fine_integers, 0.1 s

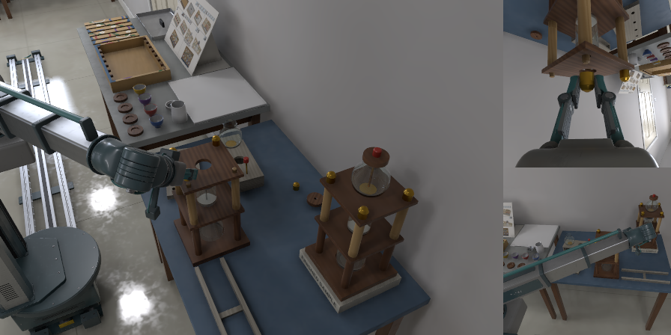R 498 -608 334, 54 51 -67, -68 73 1, 22. Camera 297 -1339 1011, 34 66 -67, 89 -46 -1
49757,-60820,33431,-8526,21794,3854,2156

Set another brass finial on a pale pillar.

49713,-60894,33169,-8534,21775,3806,1275
